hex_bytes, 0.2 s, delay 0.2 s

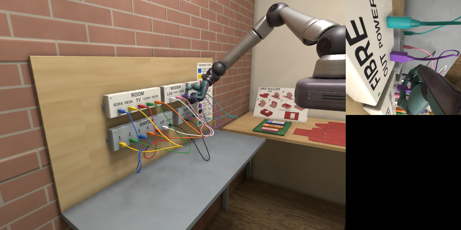R 55 157 1032, -94 8 -32, 11 99 -5, 1, tips 17 35 107, 18 57 110, 6 45 63, -10 43 56, -22 42 50. Base. Camera 1278, -1 24 97, 100 4 0

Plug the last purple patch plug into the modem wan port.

8217F980A800800800FEA800800800800800800800800800800800800800800800800800800
